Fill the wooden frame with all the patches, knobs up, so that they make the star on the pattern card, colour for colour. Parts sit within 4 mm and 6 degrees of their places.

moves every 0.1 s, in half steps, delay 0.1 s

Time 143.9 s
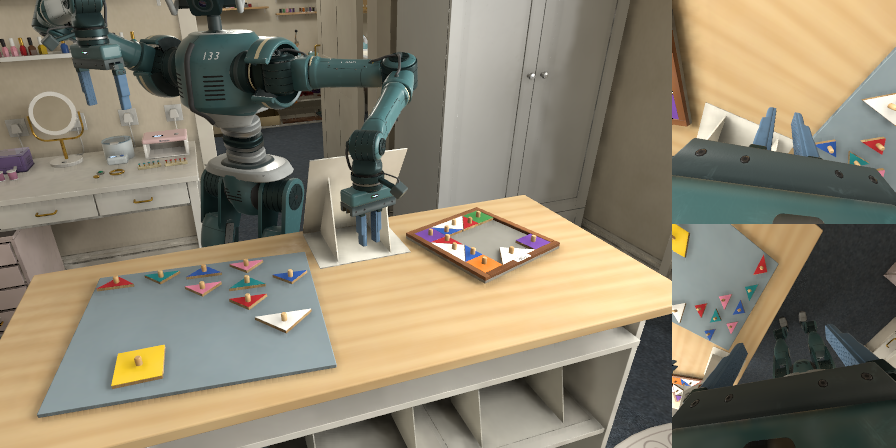C527 R371554512501600500414501550110e322511568 L512625475501600498414500449023e537548543

L385494494498514501500
L387496495498514501500
L385498494498514501500
L385498494497514499500
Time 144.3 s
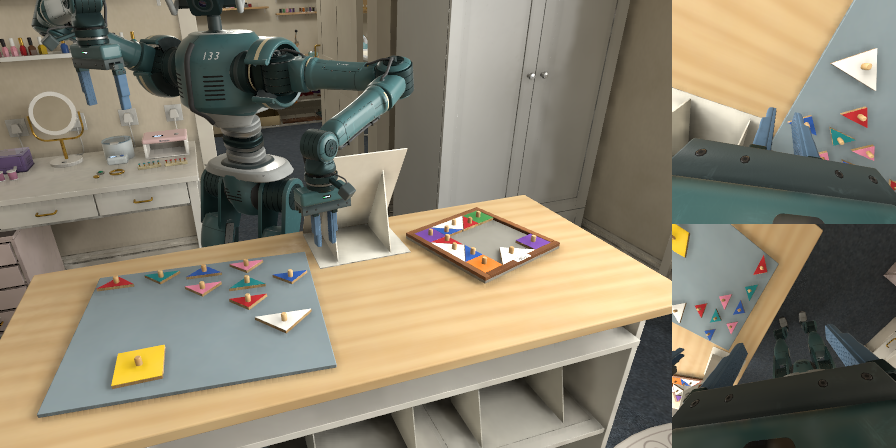C527 R371554512500600500414501550110e322511568 L488624474501600497409500458023e533549532

L385498496497514499500
L384498496497514499500
L384500496496514500500e439504424
L386502497496514500500
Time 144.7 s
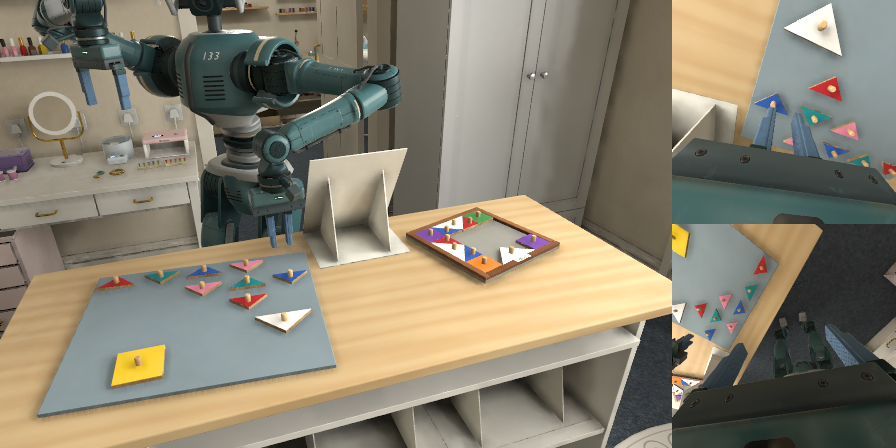C527 R371554512500600500414501550110e322511568 L464624473502600495406500467023e523551517

L386502497495514498500
L386506500495514498500
L383506499493514499500
L386508500494514501500
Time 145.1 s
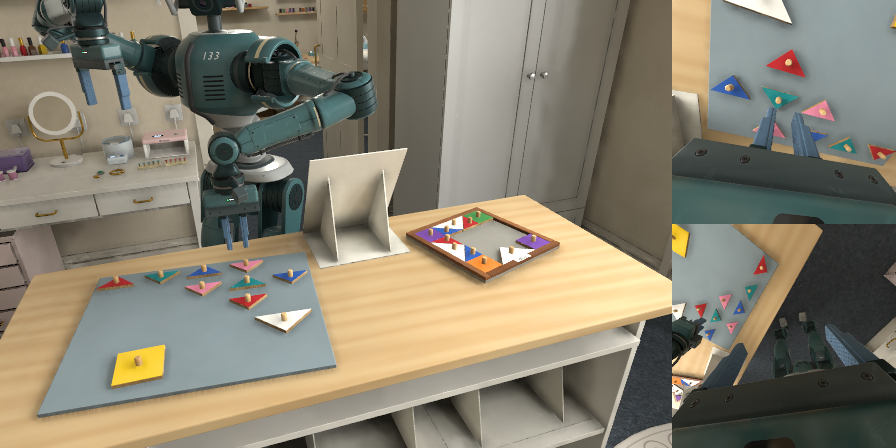C527 R371554512500600500414501550110e322511568 L440624472503600491403500477023e507552502

L386512502494514501500e402506453
L386514502493514499500
L386514502493514499500
L387518504493514499500
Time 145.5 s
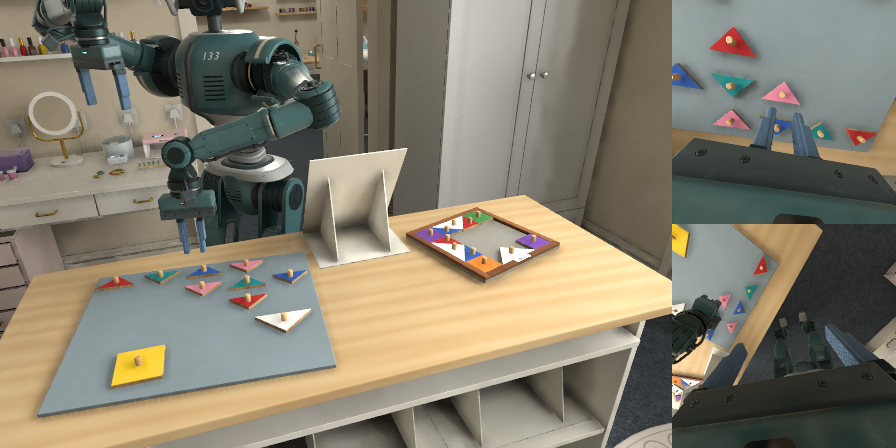C527 R371554512500600500414501550110e322511568 L416627472502599486401500487023e487554492

L390522504491514500500
L386526506491516500500
L389528507492514502500
L390534509490514503500
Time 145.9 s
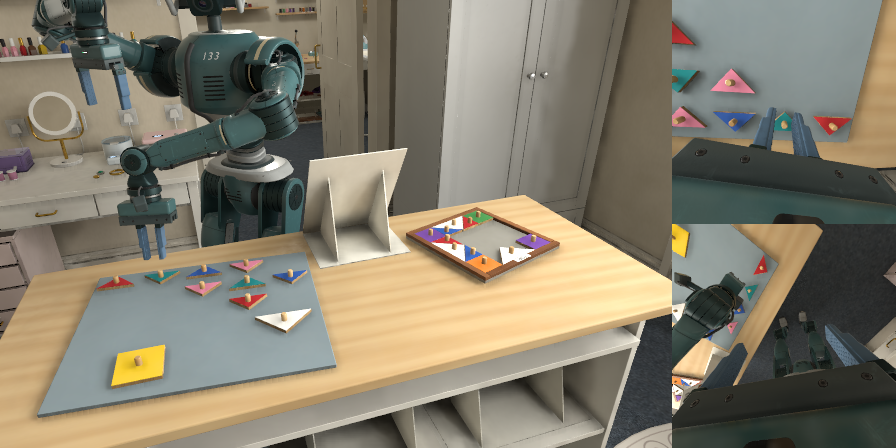C527 R371554512500600500414501550110e322511568 L393631473501598481400501497023e464558488

L397536510489514501500
L415532510491512500500
L440524506494510501500e441510517
L470514502
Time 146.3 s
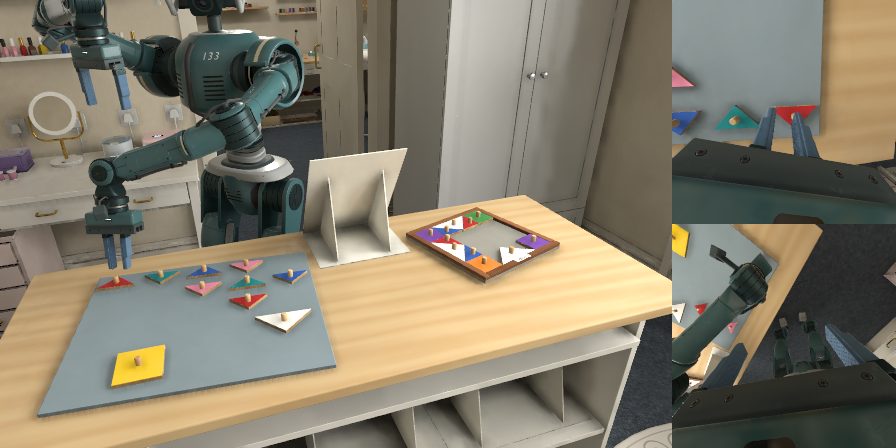C527 R371554512501600500414501550110e322511568 L372638475499597475400501506023e444563492

L491504500
L500500500498500501500
hold
hold
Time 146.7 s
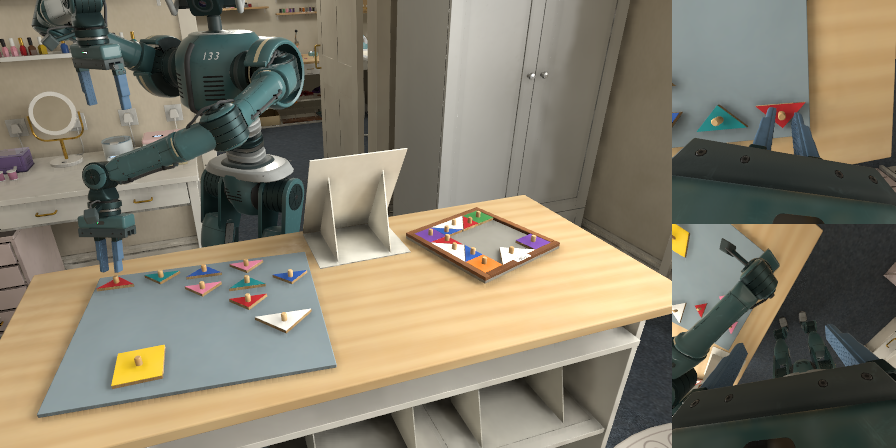C527 R371554512501600500414501550110e322511568 L368640476498596473400500509023e440564493

L502514499
L502528499
L501530502
L500522500500500500477
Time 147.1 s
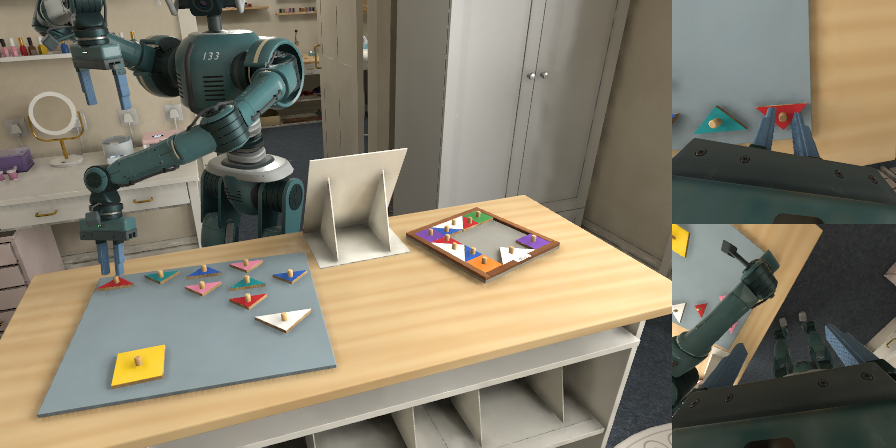C527 R371554512501600500414501550110e322511568 L368642476498596473400500509023e440565493

hold
hold
hold
L500492500
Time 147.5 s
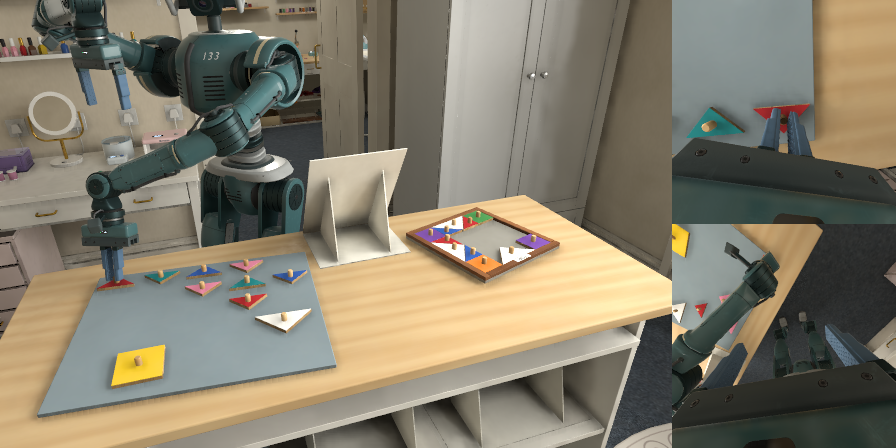C527 R371554512501600500414501550110e322511568 L368645476498596473400501509011e439567494

L500470500
L499450498
L499460498
L500484500
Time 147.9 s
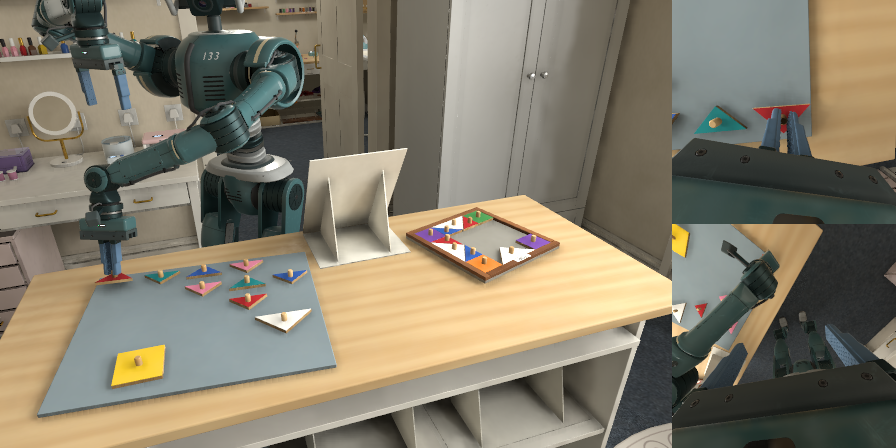C527 R371554512501600500414501550110e322511568 L368640476498596473400500509010e440564493

L501500502
hold
L504500500
L530494493500494500500
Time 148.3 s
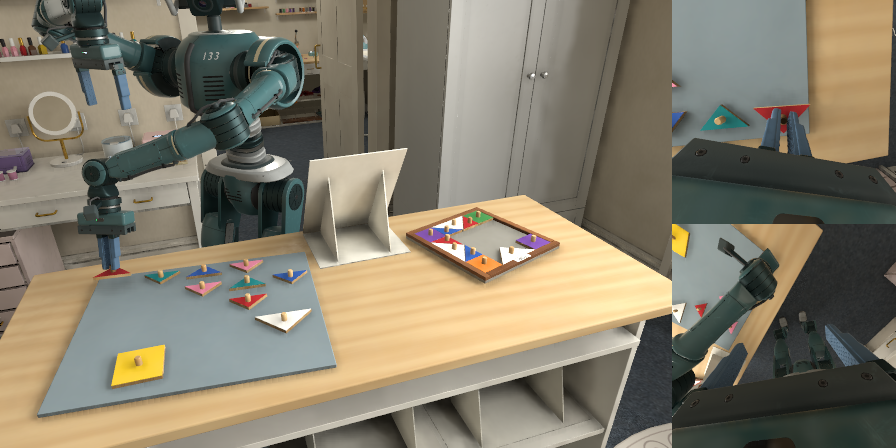C527 R371554512501600500414501550110e322511568 L368638476498596473400501509011e441563492

L560486485500486500500
L588480480500478500500
L605476478500474500500
L614478478500474500500
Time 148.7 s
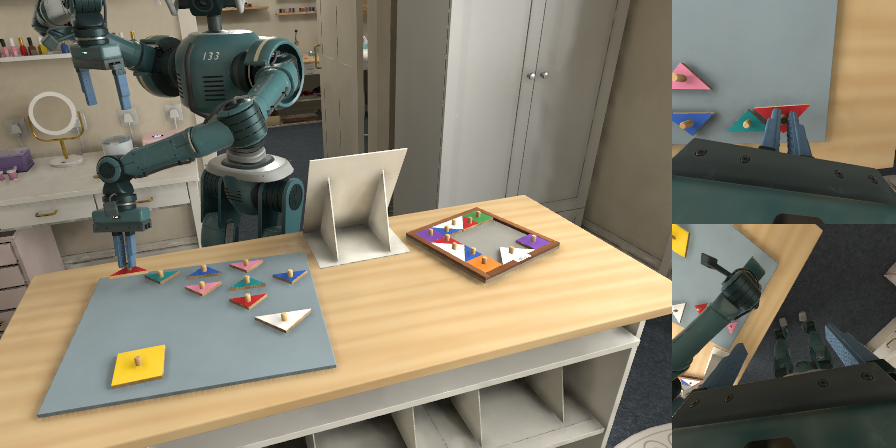C527 R371554512501600500414501550110e322511568 L382635473501596472400500497011e451561490

L617480478502474499500e601476496
L616482481502474499500
L615482484502474499500
L616484486502476499500
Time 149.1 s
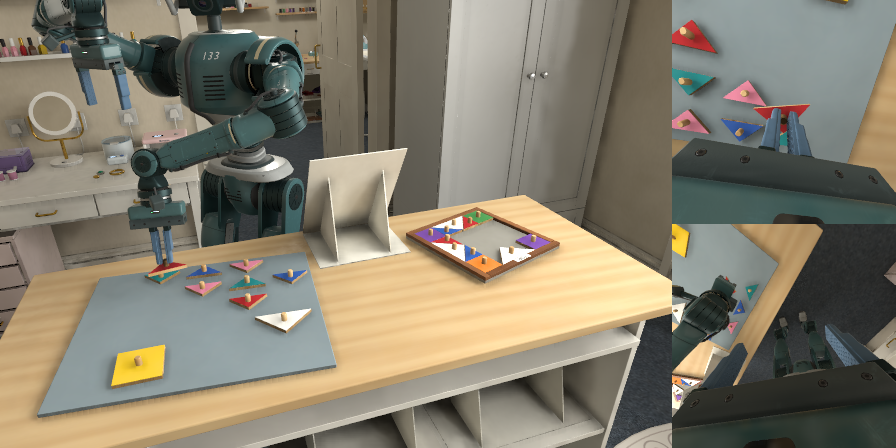C527 R371554512501600500414501550110e322511568 L406630469506596473402500479011e472557489

L615484484500476500500
L616488486500476500500
L617490487499476498500
L618490489501478497500e587484543
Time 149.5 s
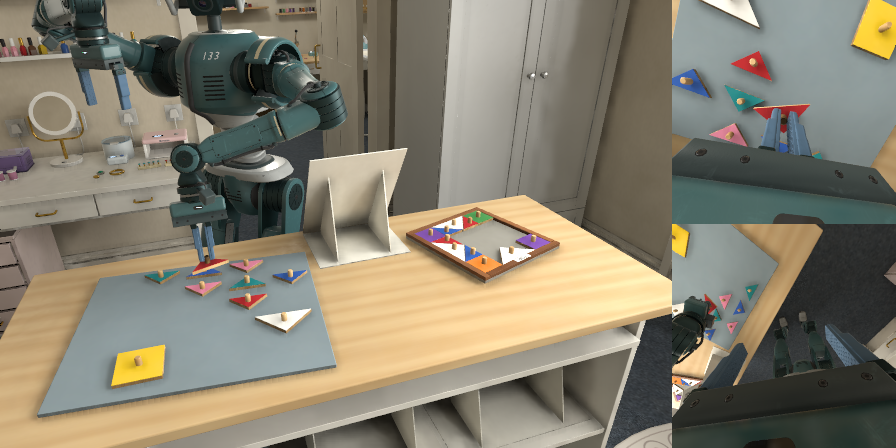C527 R371554512501600500414501550110e322511568 L430627466510596475407499462011e493554494

L617490492502478499500e584484549
L618492494500478500500e583488557
L619494495500478500500
L619494495500480500500
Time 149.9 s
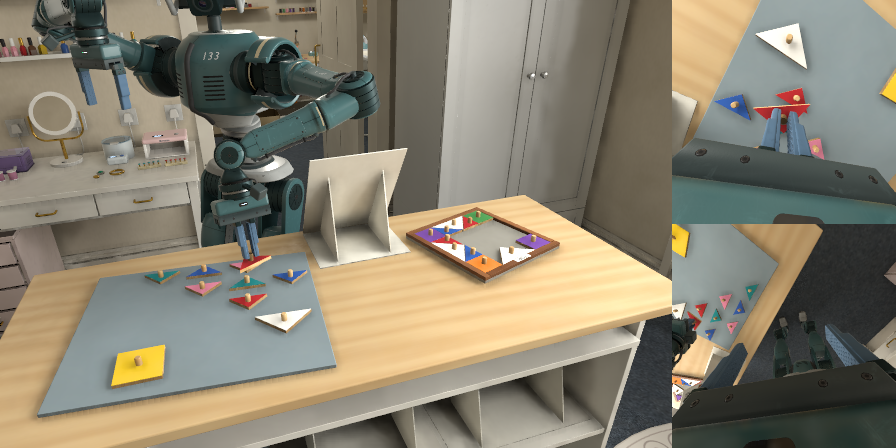C527 R371554512501600500414501550110e322511568 L455626464514596477415500448011e511552504

L618494498500480500500
L619496500499480498500
L620496502501480497500
L620496502502482499500
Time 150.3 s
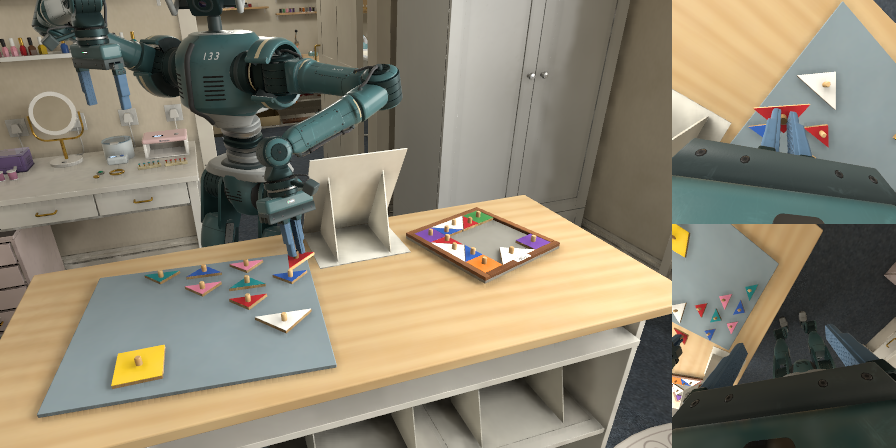C527 R371554512501600500414501550110e322512568 L479625464517596479423500436011e525551519

L618498503500482500500
L620498506499482498500
L617498510499484498500
Re498500501 L615498511500484500500e524500560
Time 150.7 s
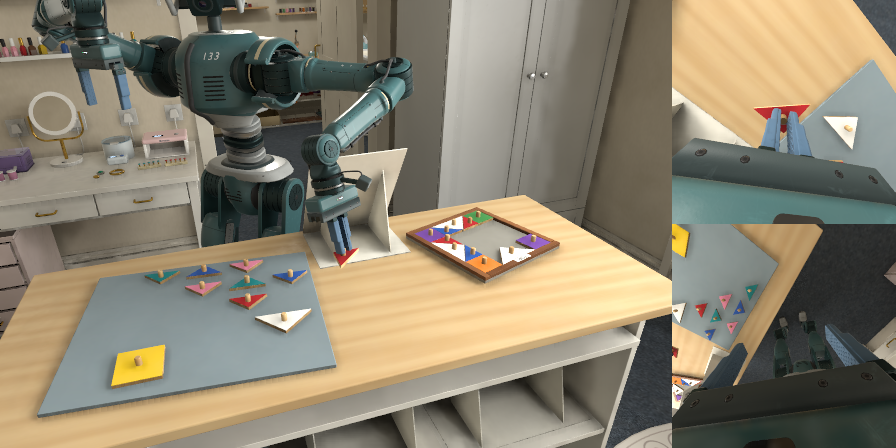C527 R371554512501600500414501550110e322512568 L504624465519596482432500427011e533549533

L619500513500484500500
L616500515500486500500
L617500519499488498500
L616500521499488498500
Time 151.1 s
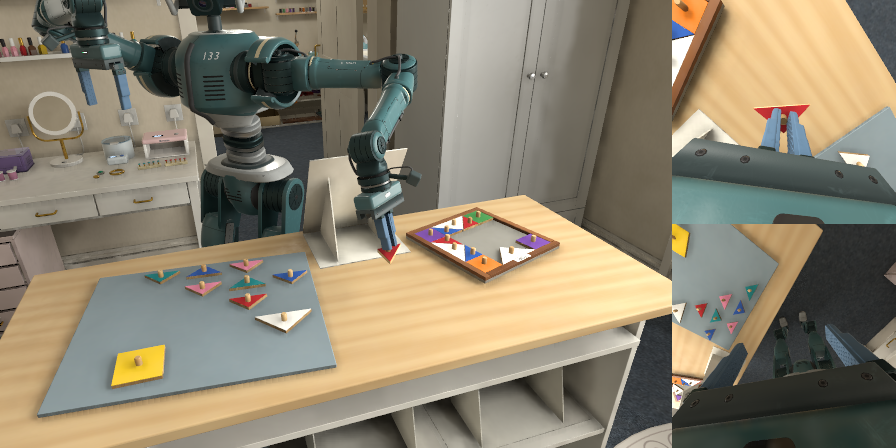C527 R371554512501600500414501550110e322512568 L529624468521597484440500420011e538549544

L616502524499488498500e510502537
L612506530500490500500e508504534
L614508534500490500500e507504530
L610510540500492500500e506502526
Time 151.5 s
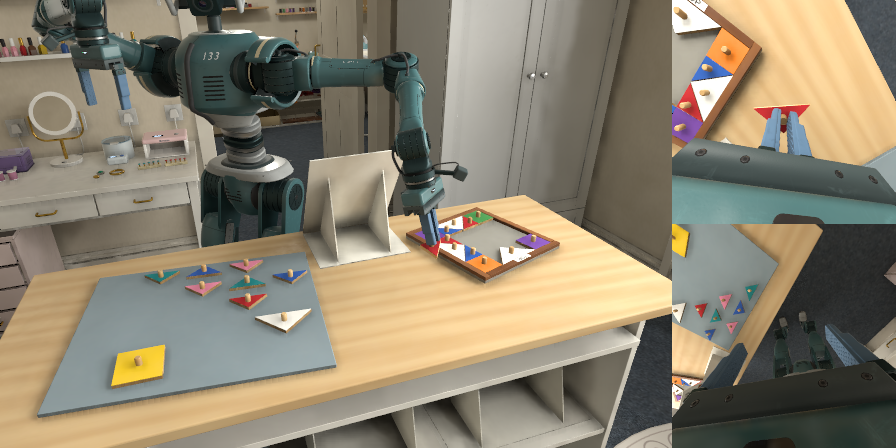C527 R371554512501600500414501550110e322512568 L549625473522597485446499416011e539549552

L606514545499492498500e506506524
L602520551499494498500e500512522
Re499500498 L599526557500494500500e501514520
L592534561500494500500e500514518
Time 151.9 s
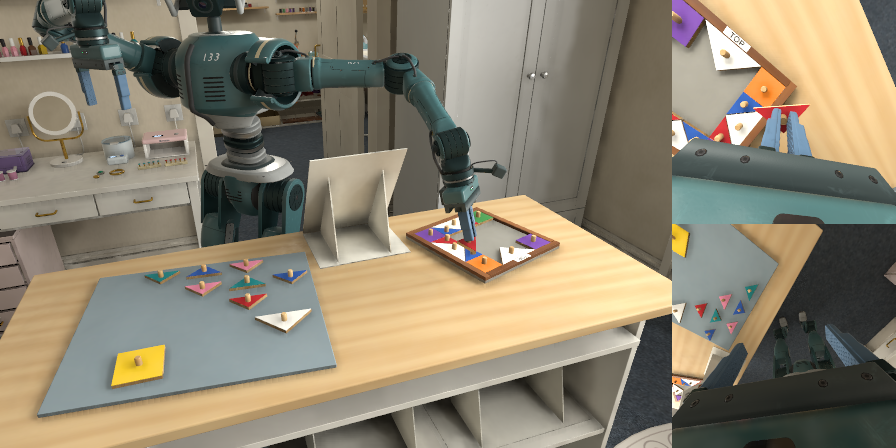C527 R371554512501600500414501550110e322512568 L574629483522597487451499413011e540550557

L585540565e501522515
L568538558
L544528543500498500500
L523514522
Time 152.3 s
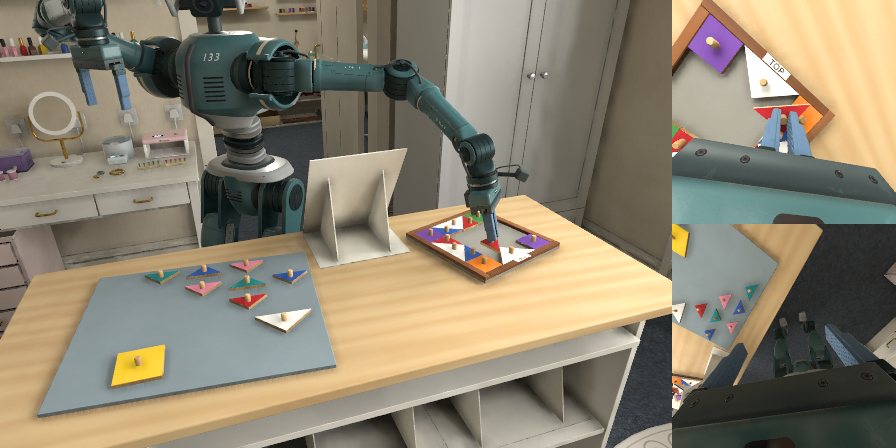C527 R371554512501600500414501550110e322512568 L590637495522597487453499412011e540554561

L508504507
L500500500
hold
hold
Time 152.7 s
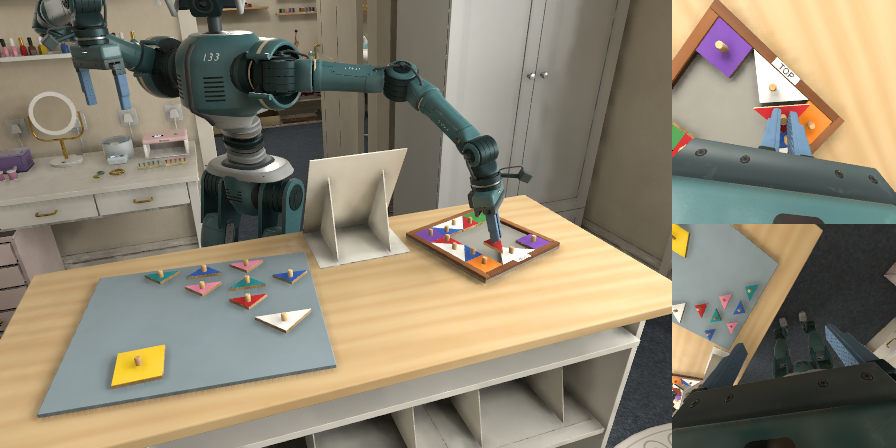C527 R371554512501600500414501550110e322512568 L592638497522597487454499411011e540555561

L500500500
L500510500
L500526500
L500534500
L500532500499500498500
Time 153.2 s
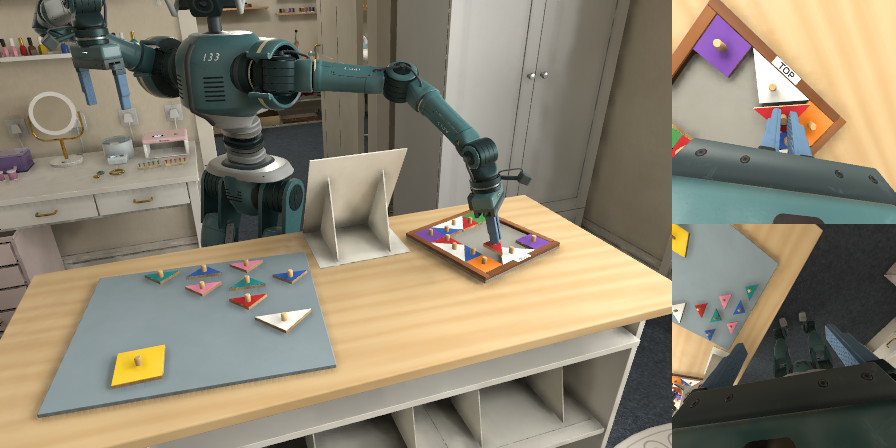C527 R371554512501600500414501550110e322512568 L592641497522597487454499411011e540556560

L500522496
L501512488
L501506488
L502506495
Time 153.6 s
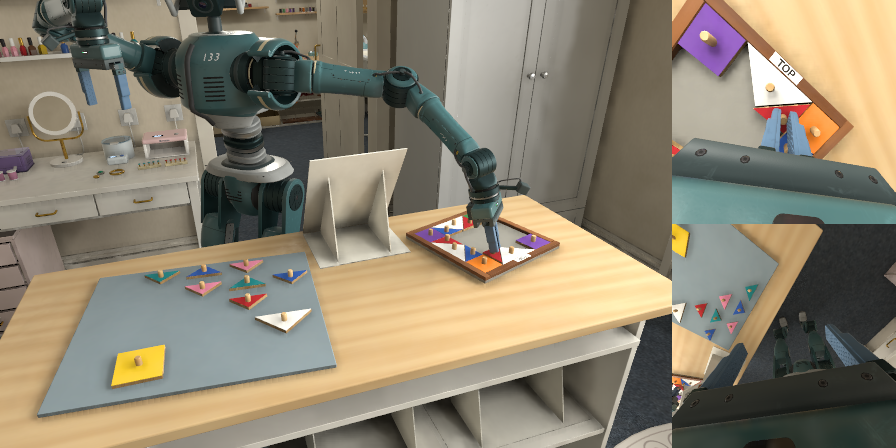C527 R371554512501600500414501550110e322512568 L592646496523596487454499411011e540558557

L499504498500500500513
L500500500
hold
hold
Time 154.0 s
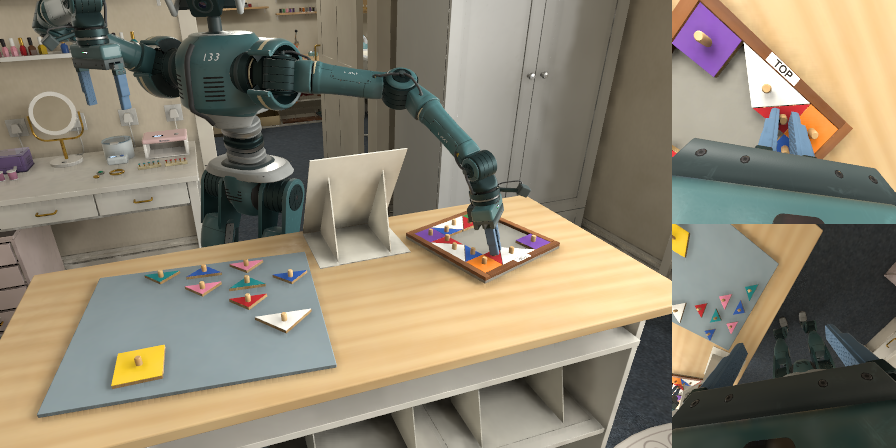C527 R371554512501600500414501550110e322512568 L592646495523596487454499411019e539559556

hold
hold
L500480500
L496460497501500502500
L477456485503498505500e500478509
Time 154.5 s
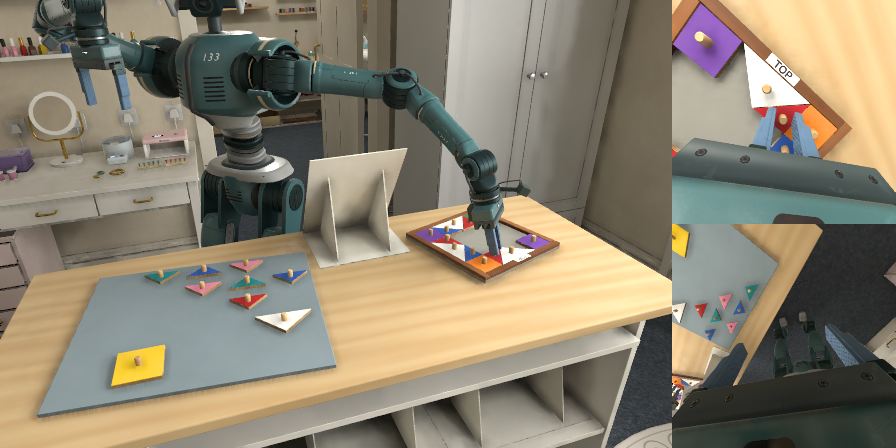C527 R371554512501600500414501550110e322512568 L592645495523596487454499411024e540558557

L451462469505498509500e500482496
L425464455506498512500e500484487
L409462450507500514500
L399464451507500514500
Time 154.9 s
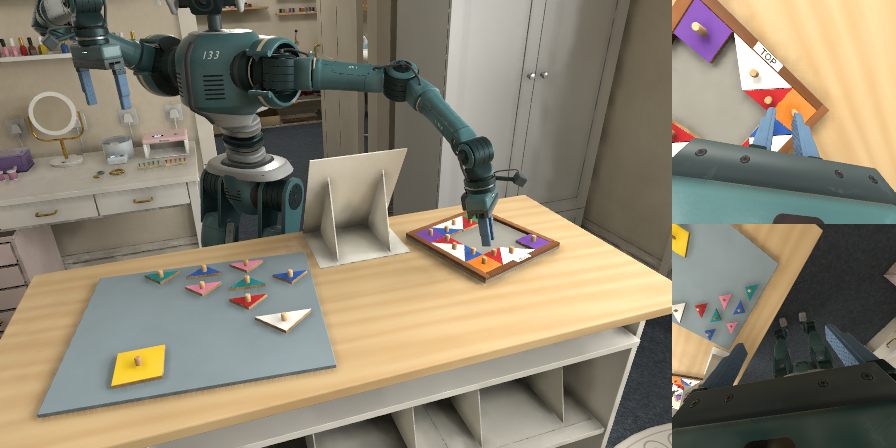C527 R371554512501600500414501550110e322512568 L583636490517598490455499411024e540554557

L393470458506498512500
L391476462505498511500
L387480463505500511500e496498484
L386484471505500509500e497502486
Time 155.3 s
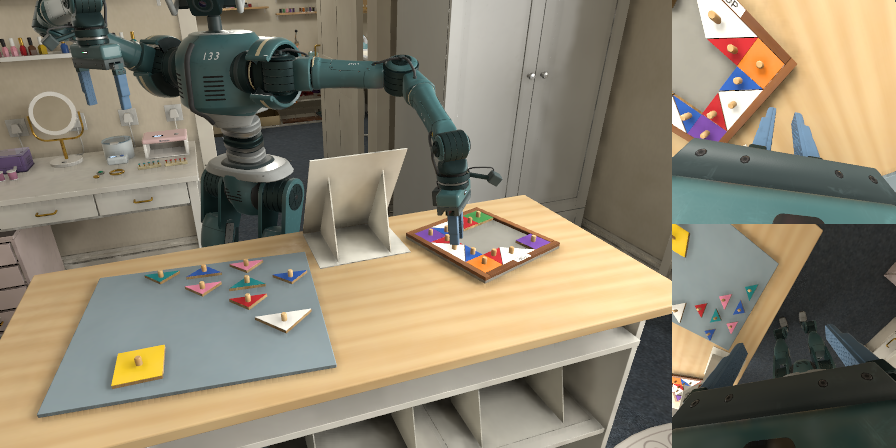C527 R371554512501600500414501550110e322512568 L561629481509599495456499410024e540550553

L385486473502500508500e497498481
L385490478503500505500e494500476
L382490480502500504500
L381490482
